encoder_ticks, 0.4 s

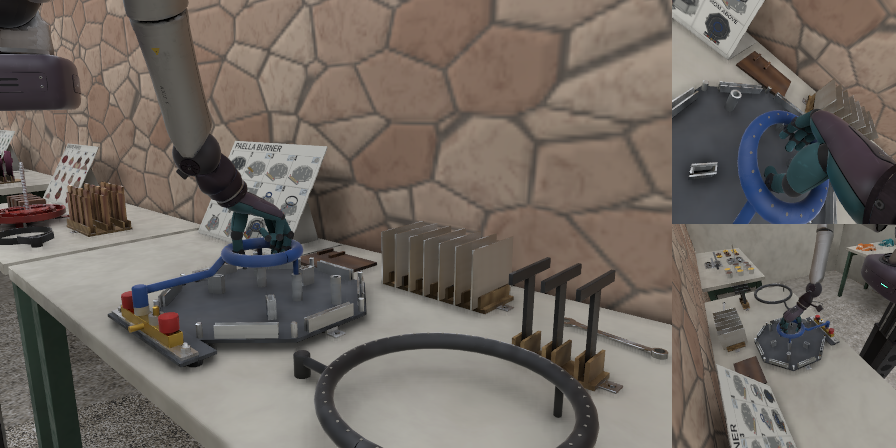R joints 60 84 30 113 -20 -27 -59, 431 -80 914, 4 1 -100, 95 31 4, 42, tips 23 18 121, 21 83 127, 4 68 125, -12 77 122, -19 34 62. Torso joints 961. Base. Camera 157 -1024 1189, 41 89 -22, 91 -42 -2
2734,3007,2384,3331,1820,1738,1380,42,23,18,121,21,83,127,4,68,125,-12,77,122,-19,34,62,961,0,0,2048

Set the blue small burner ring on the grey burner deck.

2736,2908,2404,3399,1857,1753,1399,43,17,17,119,21,83,127,4,68,125,-13,80,122,-18,34,62,961,0,0,2048
